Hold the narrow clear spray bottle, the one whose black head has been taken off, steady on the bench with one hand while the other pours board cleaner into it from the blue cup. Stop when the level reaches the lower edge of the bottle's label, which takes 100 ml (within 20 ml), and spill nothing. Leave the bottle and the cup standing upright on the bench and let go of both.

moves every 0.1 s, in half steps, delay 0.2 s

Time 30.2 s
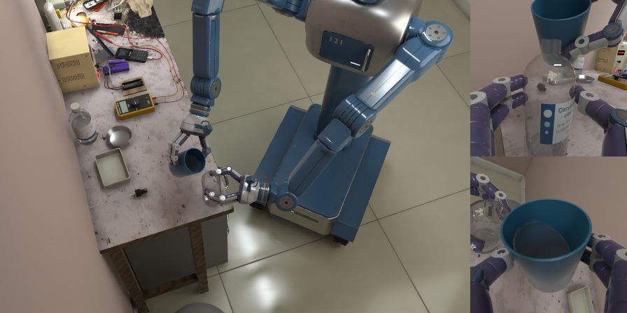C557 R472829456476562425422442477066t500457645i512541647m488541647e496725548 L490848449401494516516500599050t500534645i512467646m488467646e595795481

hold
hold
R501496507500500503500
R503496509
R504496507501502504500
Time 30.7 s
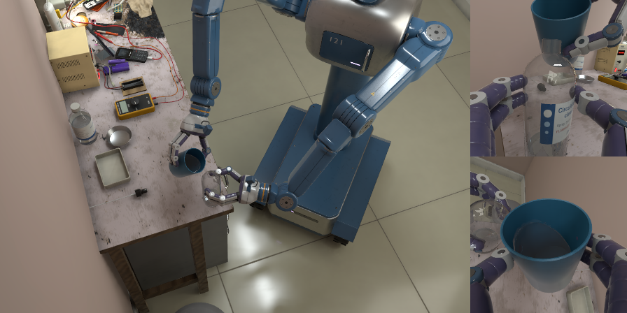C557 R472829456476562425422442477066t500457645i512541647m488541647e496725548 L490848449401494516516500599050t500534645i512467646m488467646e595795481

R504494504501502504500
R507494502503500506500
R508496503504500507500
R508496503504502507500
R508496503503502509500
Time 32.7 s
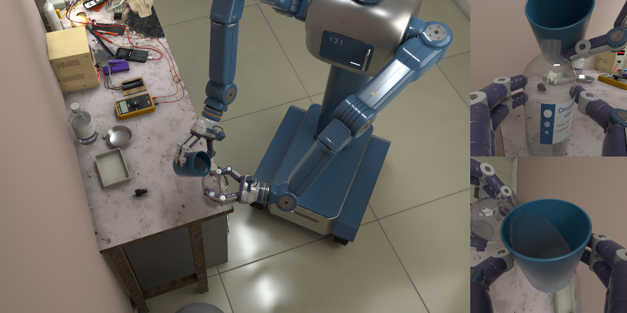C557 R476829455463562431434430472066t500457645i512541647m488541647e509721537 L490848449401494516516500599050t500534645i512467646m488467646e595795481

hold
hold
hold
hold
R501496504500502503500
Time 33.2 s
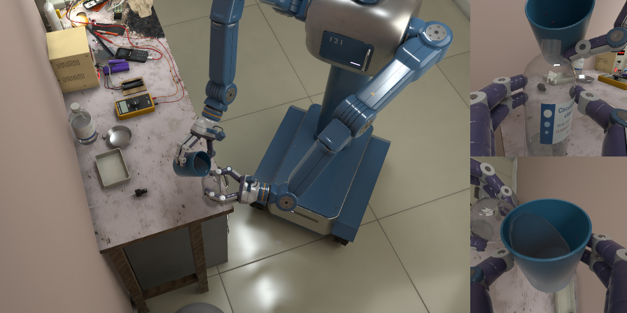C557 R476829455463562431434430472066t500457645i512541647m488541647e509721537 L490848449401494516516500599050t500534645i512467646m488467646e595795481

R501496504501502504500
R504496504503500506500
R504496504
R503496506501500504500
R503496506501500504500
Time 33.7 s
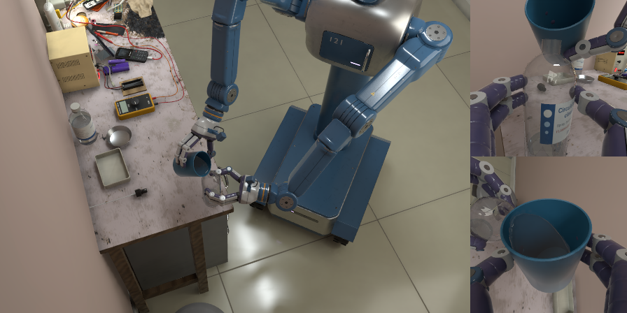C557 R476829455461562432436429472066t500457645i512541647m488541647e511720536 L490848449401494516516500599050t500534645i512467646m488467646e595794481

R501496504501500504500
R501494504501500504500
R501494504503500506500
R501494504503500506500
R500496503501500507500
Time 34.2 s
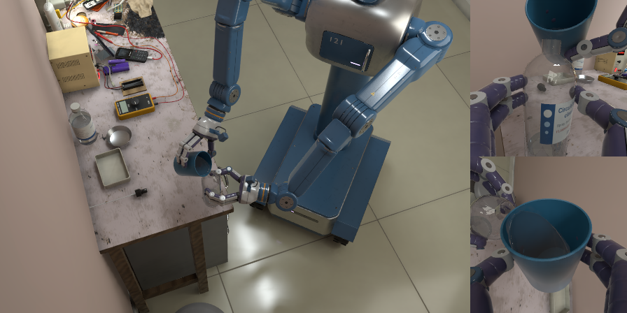C557 R477829455459562433438427471066t500457645i512541647m488541647e513720535 L490848449401494516516500599050t500534645i512467646m488467646e595795481

R500496503501500507500
R503496503
R503494503501500504500
R501494504501502504500
R501496504501502504500
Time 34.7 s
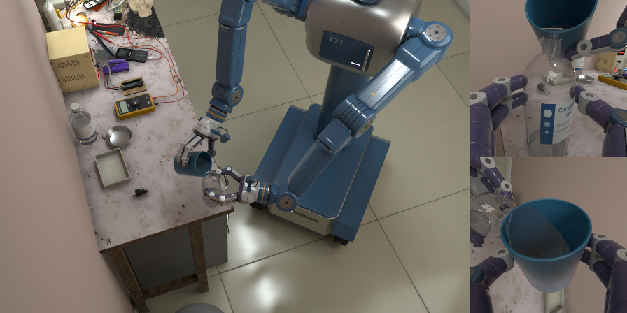C557 R477828455457561433442425469066t500457645i512541647m488541647e515719533 L490848449401494516516500599050t500534645i512467646m488467646e595794481

R501496504501500504500
hold
R500496503503500503500
R500496503501500504500
R503496503501500504500
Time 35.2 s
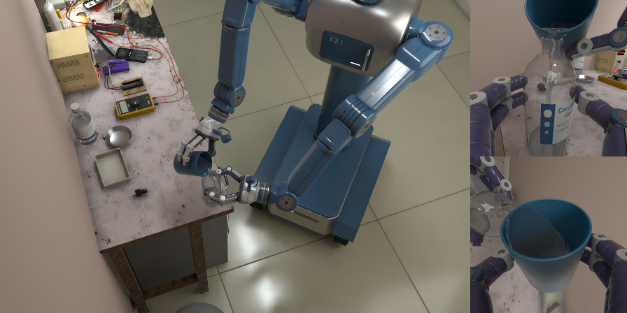C557 R477828455454560434444423469066t500457645i512541647m488541647e517719532 L490848449401494516516500599050t500534645i512467646m488467646e595795481

R501496504501500504500
R501496504501500504500
R501496504501500504500
R503496503501500504500
R503496503501500504500
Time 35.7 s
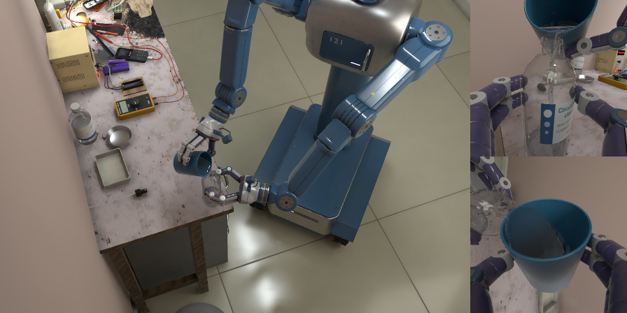C557 R477827455452559435447422468066t500457645i512541647m488541647e519719531 L490848449401494516516500599050t500534645i512467646m488467646e595795481

R501496504
R501496504501500504500
R500494503501500504500
R503496503501500504500
R503496503501502504500
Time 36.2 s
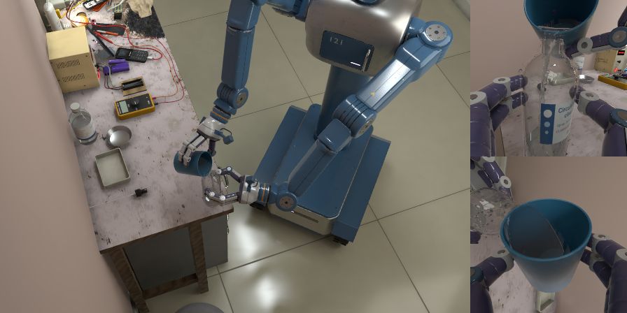C557 R477827455450558436450420466066t500457645i512541647m488541647e521719530 L490848449401494516516500599050t500534645i512467646m488467646e595795481

R501496504501502504500
R501496504501500504500
R501496504501500504500
R501496504503500506500
R503496503
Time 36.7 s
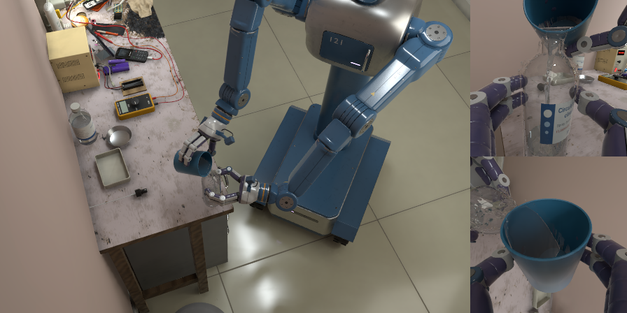C557 R477826455448557437452419466066t500457645i512541647m488541647e523719529 L490848449401494516516500599050t500534645i512467646m488467646e595795481

R503496503501500504500
R503496503501500504500
R501496504503500506500
hold
R503496503501500504500
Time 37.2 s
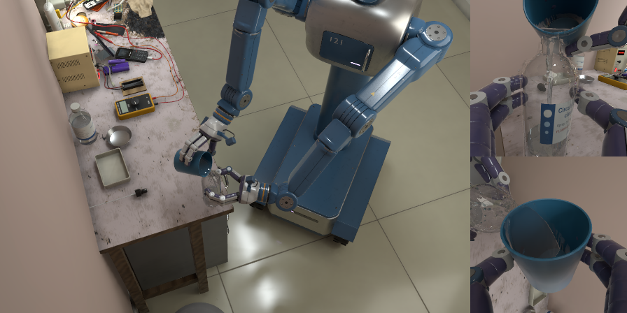C557 R477826455446557438455418464066t500457645i512541647m488541647e525719528 L490848449401494516516500599050t500534645i512467646m488467646e595795481

R503496503501500504500
R503496503503500506500
R503494503
R503494503501500504500
R503496503503500506500
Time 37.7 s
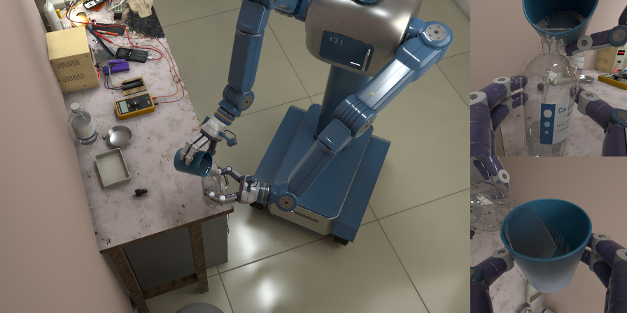C557 R477825455444555439459417463066t500457645i512541647m488541647e527719527 L490848449401494516516500599050t500534645i512467646m488467646e595795481

R503496503503500506500
R503496503501500504500
R503494503500500506500
R503496503501500507500
R503496503503502506500
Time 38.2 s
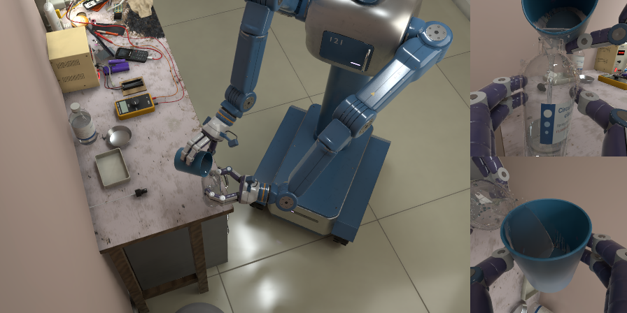C557 R478825454442554439462416461066t500457645i512541647m488541647e530719525 L490848449401494516516500599050t500534645i512467646m488467646e595795481

R503496503503502506500
R504494504503500506500
R504494504503500506500
R503494503503500506500
R504496502501500507500
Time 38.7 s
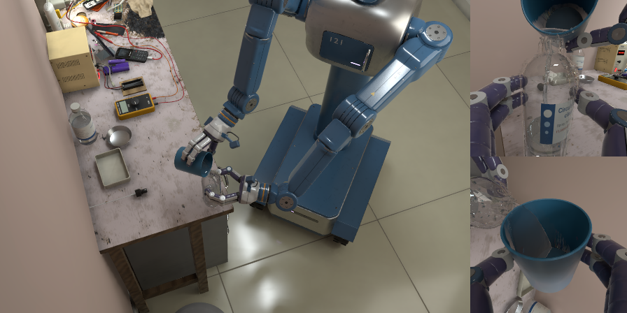C557 R478824454439552441466415460066t500457645i512541647m488541647e533719524 L490848449401494516516500599050t500534645i512467646m488467646e595795481

R504496502501500507500
R504496504503500506500
R503496503
R501498504500500500500
R498500504496500493500
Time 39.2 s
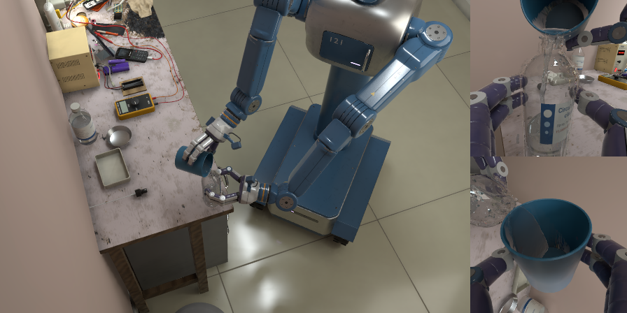C557 R478823454436550442471414458066t500457645i512541647m488541647e536720523 L490848449401494516516500599050t500534645i512467646m488467646e595795481

R497504506493500487500
R497506506492500483500
R496508507492500480500
R497506506492500480500
R497504506493500484500
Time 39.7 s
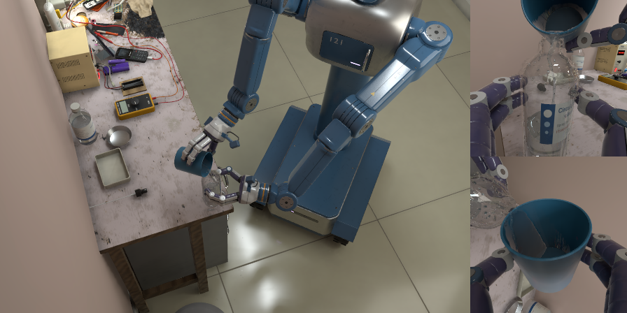C557 R478825454441554440462416462066t500457645i512541647m488541647e529719526 L490848449401494516516500599050t500534645i512467646m488467646e595795481

R498502504496500487500
R498500504497500491500
R501500504
R501500504499500499500
hold
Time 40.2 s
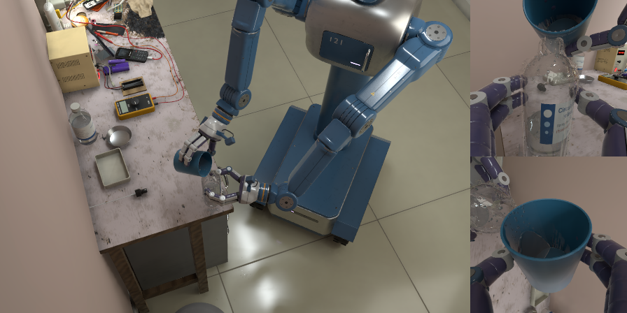C557 R477826455448558437452419465066t500457645i512541647m488541647e523719529 L490848449401494516516500599050t500534645i512467646m488467646e595795481

hold
hold
hold
hold
hold
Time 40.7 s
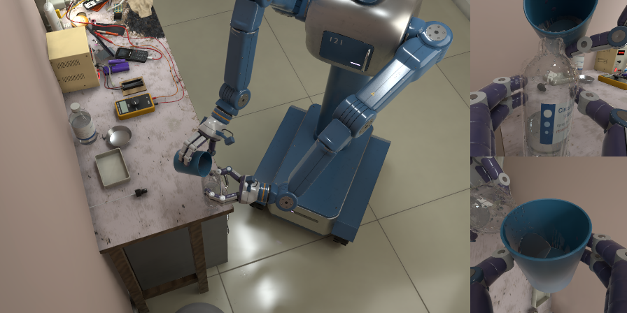C557 R477826455448558437452419465066t500457645i512541647m488541647e523719529 L490848449401494516516500599050t500534645i512467646m488467646e595795481

hold
hold
hold
hold
hold
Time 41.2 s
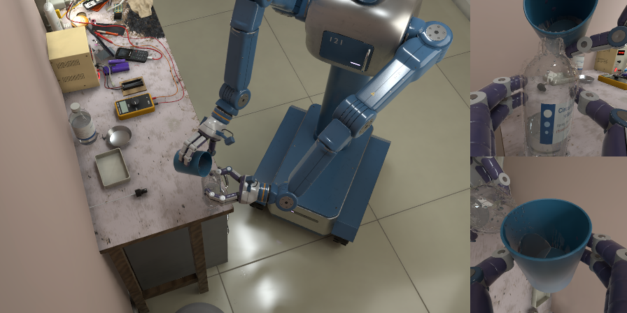C557 R477826455448558437452419465066t500457645i512541647m488541647e523719529 L490848449401494516516500599050t500534645i512467646m488467646e595795481

hold
hold
hold
hold
R500498503499500496500
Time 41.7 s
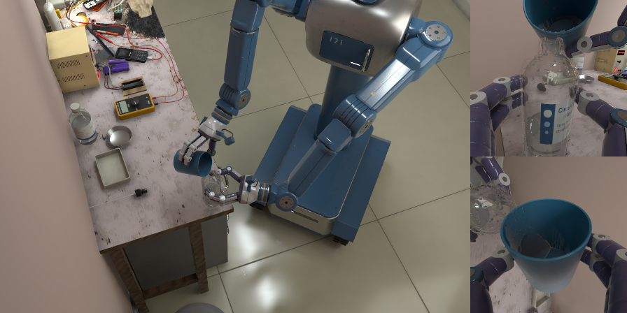C557 R477826455448558437452419465066t500457645i512541647m488541647e523719529 L490848449401494516516500599050t500534645i512467646m488467646e595795481

R498498504496500493500
R494498505495500489500
R491500508493500484500
R490502507492500480500
R488502508491500476500
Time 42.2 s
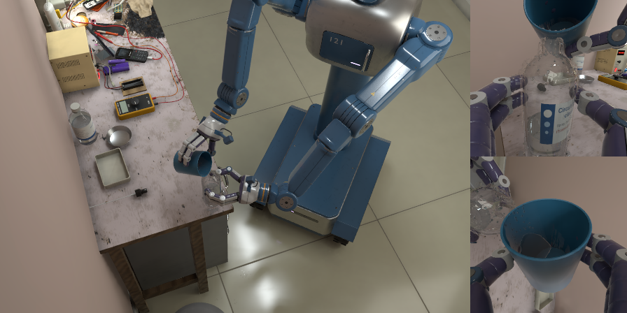C557 R476827455452559435447422467066t500457645i512541647m488541647e517719532 L490848449401494516516500599050t500534645i512467646m488467646e595795481

R487502510488500470500
R486504511487500468500
R483506514487500466500
R481504515485498464500
R480502519485498464500
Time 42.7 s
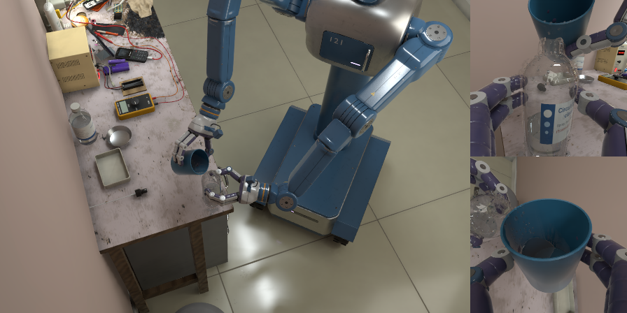C557 R474828456467563429429434474066t500457645i512541647m488541647e501722544 L490848449401494516516500599050t500534645i512467646m488467646e595794481

R478504521485500464500
R478504521485500464500
R478506521487502466500
R478506532485510470500
R479506542485516473500
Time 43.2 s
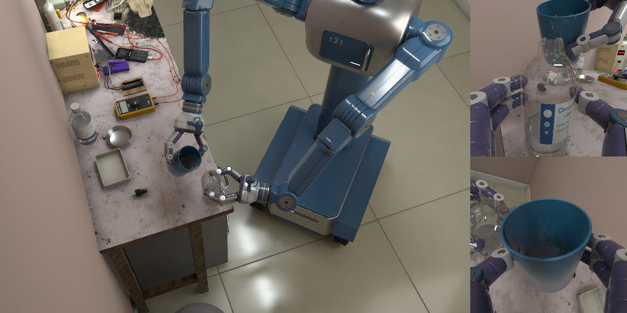C557 R468830458488560421411458481066t500457645i512541647m488541647e486732559 L490848449401494516516500599050t500534645i512467646m488467646e595794481

R480506552485524478500
R478504559485530484500
R480504563488534490500
R481504565489538491500
R483502566492540494500
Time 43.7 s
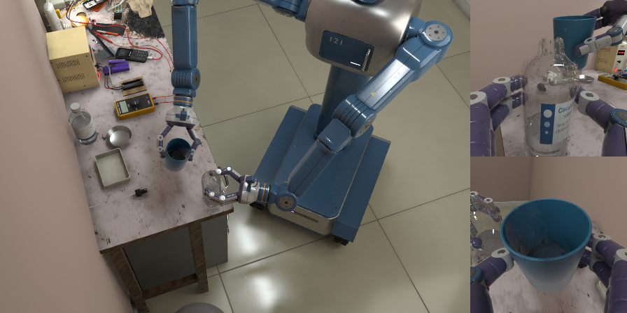C557 R462833467485552416403476502066t500457645i512541647m488541647e477744577 L490848449401494516516500599050t500534645i512467646m488467646e595795481

R484502567493538496500
R484500567494538497500
R483500566494538497500
R483500566494538497500
R485500566493538498500
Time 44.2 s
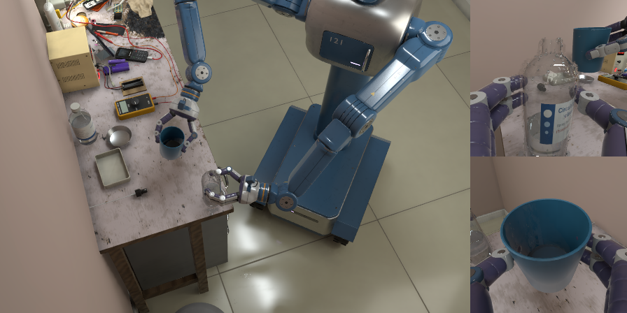C557 R458836480461548421408483536066t500457645i512541647m488541647e473755591 L490848449401494516516500599050t500534645i512467646m488467646e595795481

R484500565493538498500
R484502562496538498500
R486502560496538498500
R486502560496538498500
R484504556496536498500
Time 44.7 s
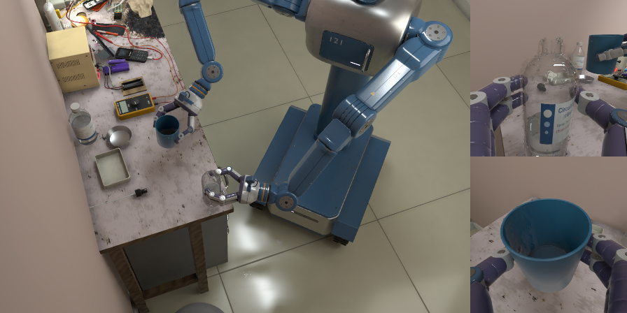C557 R454839493437545436425488565066t500457645i512541647m488541647e473755588 L490848449401494516516500599050t500534645i512467646m488467646e595795481

R484506556496536498500
R484506556496536498500
R484508556494538497500
R483512555494538497500
R483514555496538498500
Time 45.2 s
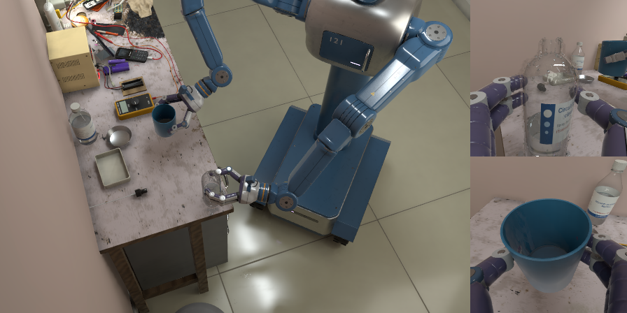C557 R450841505421544458450493586066t500457645i512541647m488541647e475749574 L490848449401494516516500599050t500534645i512467646m488467646e595795481

R484518550496536498500
R487522548496534498500
R487530542496530498500
R489538538497526500500
R492546527499518499500
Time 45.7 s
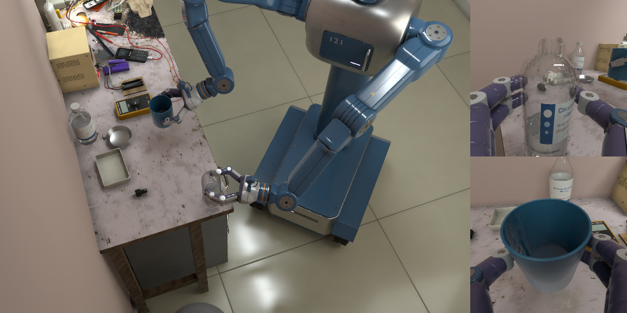C557 R447847518412544482479498598066t500457645i512541647m488541647e478748557 L490848449401494516516500599050t500534645i512467646m488467646e595795481

R497550517499510499500
R497548511
R498540507
R500530506501500499500
R501520504
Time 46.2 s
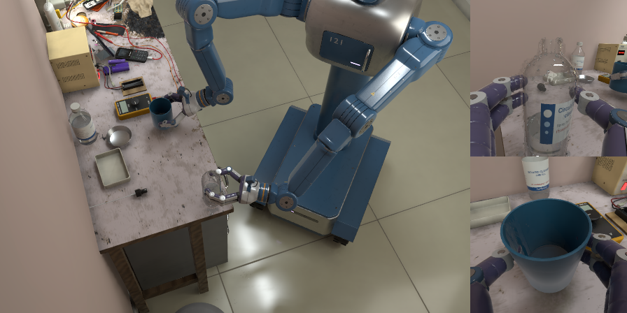C557 R445860522411544492491500600066t500457645i512541647m488541647e483756542 L490848449401494516516500599050t500534645i512467646m488467646e595794481

R501510504
R500502506
hold
hold
hold
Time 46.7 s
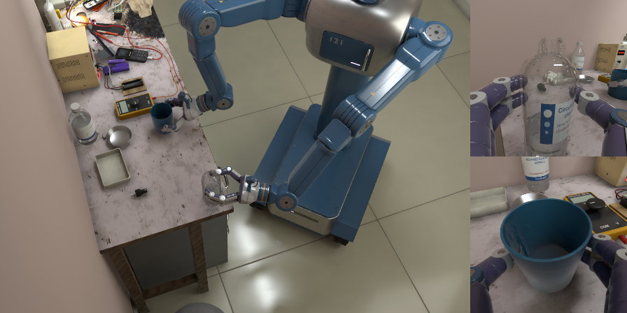C557 R445864522411545492490500600066t500457645i512541647m488541647e484758539 L490848449401494516516500599050t500534645i512467646m488467646e595795481

Rt500517498i500486499m500487499 Lt500484497i500512498m500512498
Rt500506500i500495500m500496500 Lt500495499i500504499m500504499
Rt500499500i500501500m500501500 Lt500501500i500499500m500499500
Rt500497500i500503500m500503500 Lt500503500i500497500m500497500
Rt500495500i500505500m500505500 Lt500505500i500495500m500495500
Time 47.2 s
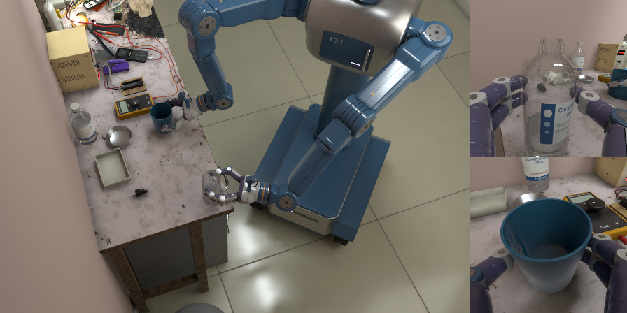C557 R445864522411545492490500600068t500457646i512541647m488541647e484758539 L490848449401494516516500599052t500535645i512466646m488466646e595795481

Rt500484500i500516500m500517500 Lt500517500i500483500m500483500
Rt500486500i500514500m500514500 Lt500523500i500477500m500477500
Rt500492500i500509500 Lt500518500i500482500m500482500
Rm500502499 Lt500509500
hold
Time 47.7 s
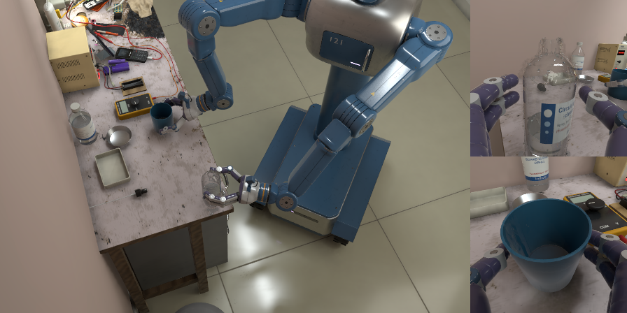C557 R445864522411545492490500600097t500442646i512556647m488556647e484758539 L490848449401494516516500599090t500554646i512448647m488448647e595795481

hold
hold
hold
hold
hold
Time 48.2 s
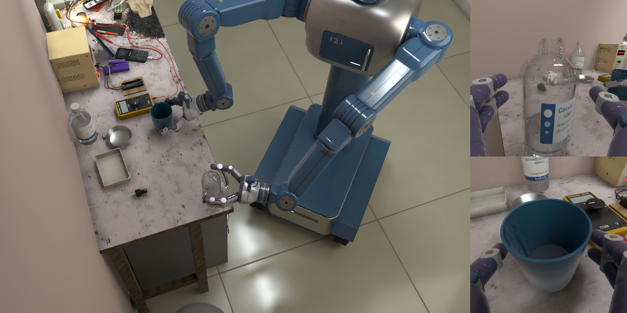C557 R445864522411545492490500600098t500442646i512557647m488557646e484758539 L490848449401494516516500599100t500559646i512443647m488443647e595795481

hold
hold
hold
R501498504 L511490514
R511492506 L519492512
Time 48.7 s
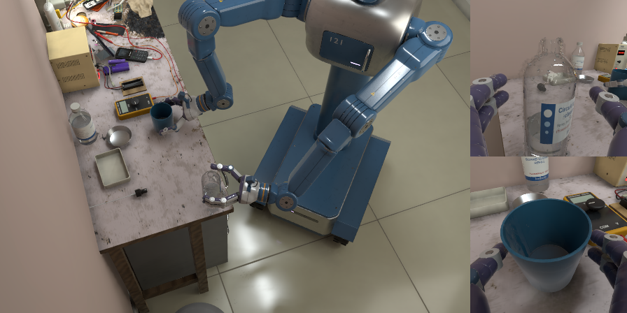C557 R445864522411545492490500600098t500442646i512557647m488557646e484758539 L490848449401494516516500599100t500559646i512443647m488443647e595795481

R522486509 L529492508500500500500
R539478510 L545494504
R552470506 L555496503
R568464496501492501500 L571496499
R580462482501484501500 L582496494500500500500
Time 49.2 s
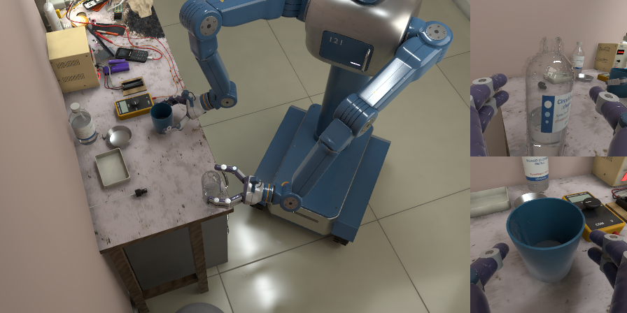C557 R451861522411545492490500600098t500442646i512557647m488557646e487755535 L496848448401495515515500599100t500559646i512443647m488442647e596789478

R577466465499476501500 L587494493
R569470451499468501500 L587490493
R561476442499464501500 L579480494
R554480441500464500500 L568472493
R550484439500462500500 L554468496
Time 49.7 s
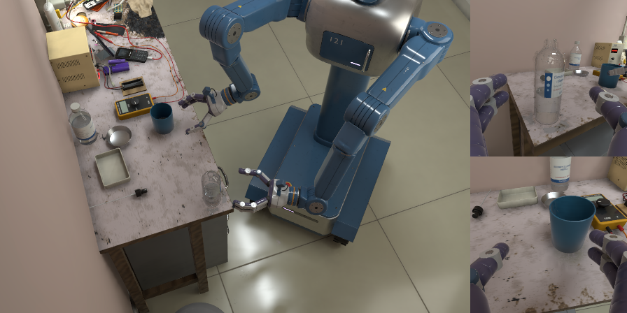C557 R470852513414544474471500596098t500442646i512557647m488557646e506748518 L517848444401495514514500599100t500559646i512442646m488442646e602778471

R546486440499462501500 L542470498
R541486442499462501500 L533474500
R539486439499462501500 L525478501
R539488439500462500500
R540488437500462500500
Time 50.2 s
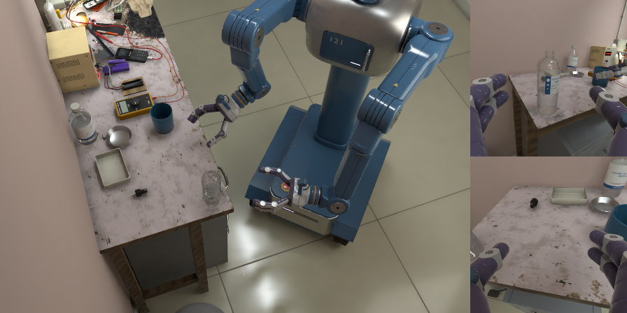C557 R482848496427543447441499581098t500442646i512557647m488557646e517744514 L529841443401495514514500599100t500559646i512442646m488442646e607769467

R540488435497462500500
R539488436497464500500
R534490440499466499500
R531490446500468500500
R523494454500474500500
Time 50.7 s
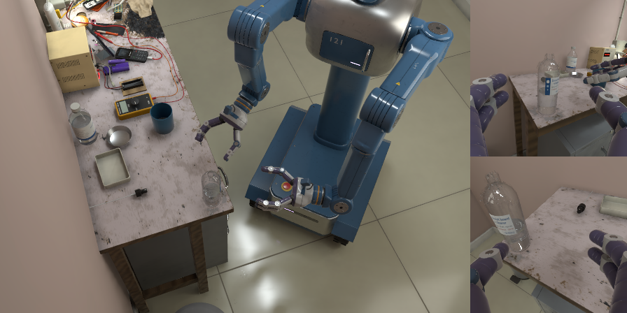C557 R493845478447542426419500558098t500442646i512557647m488557646e520740514 L530840442401495515515500599100t500559646i512442646m488442646e607769467

R517498459497480500500
R507502466499488499500
R499506473500494500500
R498504486
R501502499500498500500
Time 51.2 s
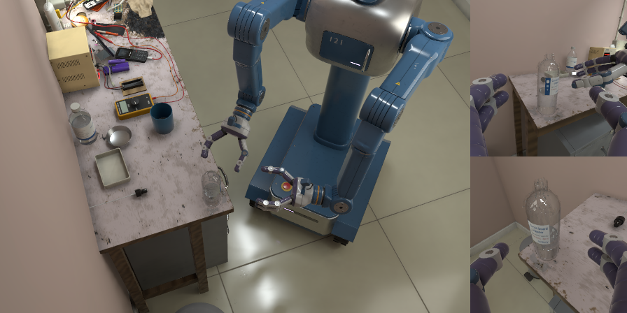C557 R497845466461542418410500543098t500442646i512557647m488557646e519739515 L530840442401495515515500599100t500559646i512442646m488442646e607769467

L503496506
hold
R500498503
hold
R497502494t500506500i500490500m500494501
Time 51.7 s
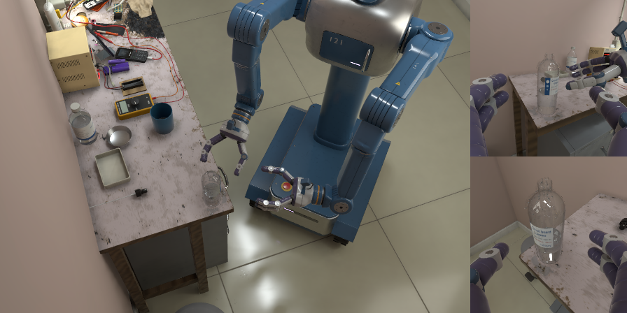C557 R497846465462542418409500542098t500442646i512557647m488557646e519739515 L530840443401495515515500599100t500559646i512442646m488442646e607769467

R492510483
R487520468499500499500i500496499m500494500
R480524458i500497500m500496500
R479524454m500496500
R481520460t500502500i500498500m500497500
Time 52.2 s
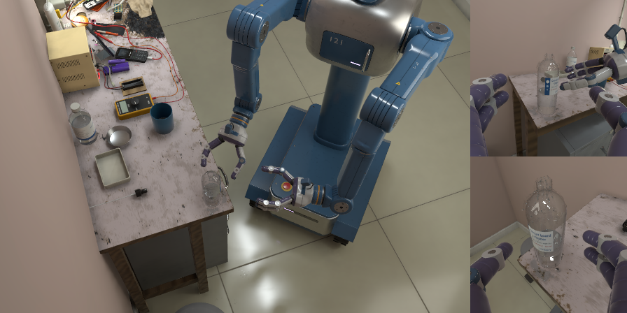C557 R495849460462542417409500542085t500448646i512549647m488551647e518743513 L530840443401495515515500599100t500559646i512442646m488442646e607769467

R485516467t500504500
R488512476t500503500i500498500m500498500
R493508487t500510500i500492500m500492500
Rt500502500i500497500m500497500
R501498501t500509500i500494500m500493500
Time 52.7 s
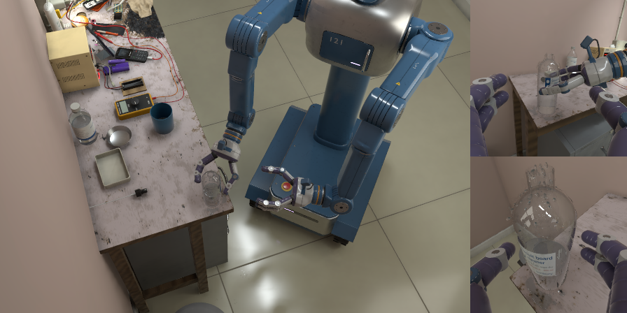C557 R490854450462542417409500542079t500451646i512547647m488547647e518748511 L530840443401495515515500599100t500559646i512442646m488442646e607769467

Rt500497500i500504500m500504500
hold
Rt500504500i500495500m500495500
Rt500504500i500495500m500495500
hold
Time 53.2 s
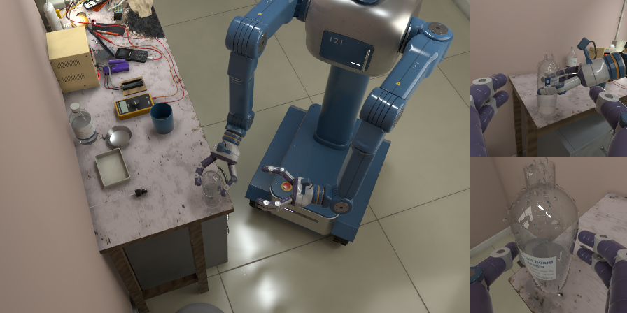C557 R490854450462542417409500542074t500454646i512545647m488545647e518748511 L530840443401495515515500599100t500559646i512442646m488442646e607769467

Rt500505500i500495500m500495500
Ri500495500m500495500
Rt500505500i500495500m500495500
Rt500505500i500495500m500495500
Rt500505500i500495500m500495500
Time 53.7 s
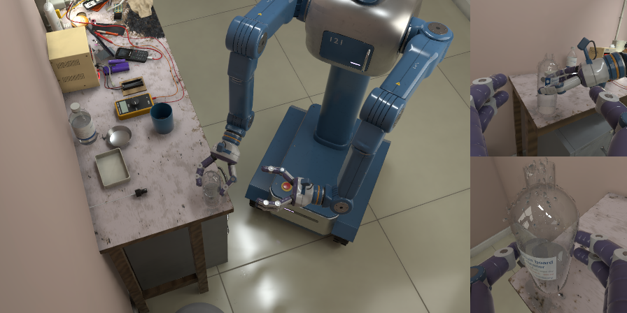C557 R490854450462542417409500542058t500462646i512536647m488537647e518748511 L530840443401495515515500599100t500559646i512442646m488442646e607769467

Rt500500499i500495500m500495500
Rt500504499i500497499m500497499
Rt500513497i500492498m500492498
Rt500521495i500488497m500487497
Rt500523494i500486497m500485497
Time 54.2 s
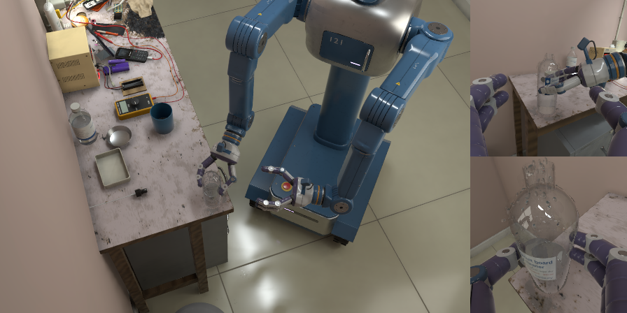C557 R490854450462542417409500542053t500463646i512532647m488533647e518748511 L530840442401495515515500599100t500559646i512442646m488442646e607769467

Ri500485497m500484497
hold
hold
hold
R500480503
